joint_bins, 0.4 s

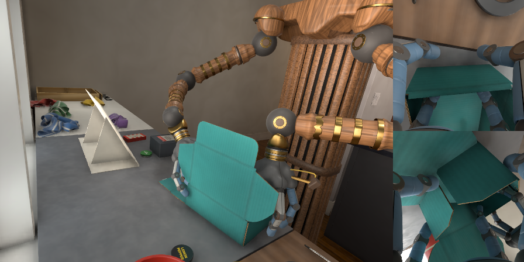R joints 41 60 -105 92 98 -47 -60, 608 59 916, -11 71 -69, -10 69 72, 95, tips 0 -55 177, 97 2 178, 0 60 179, -78 -3 177. L joints 64 66 -113 120 46 -88 -59, 555 285 914, 14 15 -98, 52 83 21, 90, tips 0 53 179, 53 0 179, 0 -57 179, -58 3 178. Torso joints 476. Base. Camera 1061 598 1323, -57 -77 -29, -82 56 11

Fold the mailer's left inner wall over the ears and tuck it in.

128 128 128 128 128 128 128 131 128 127 129 126 129 128 128 128 128 130 130 130 135 128 119 140 103 133 138 112 128 128 128 128 128 128 128 130 127 129 128 128 128 128 128 128
